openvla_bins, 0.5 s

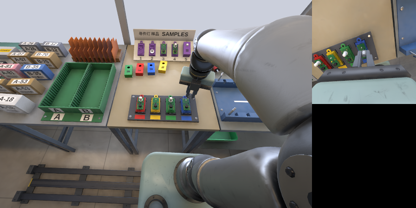R 145 -40 538, 1 54 84, 96 24 -16, 13. Camera 513, 0 -54 -84

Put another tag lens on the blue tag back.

121 128 135 128 128 128 23
